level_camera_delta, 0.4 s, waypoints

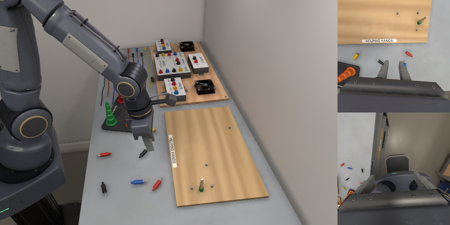R -434 347 239, 0 100 0, -90 0 -44, 110. L -73 549 514, 13 99 1, -1 1 -100, 28. Base. Camera 671, -2 64 76, 100 3 0

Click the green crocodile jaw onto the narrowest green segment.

R501500500 L637530414500514500500 B500500500
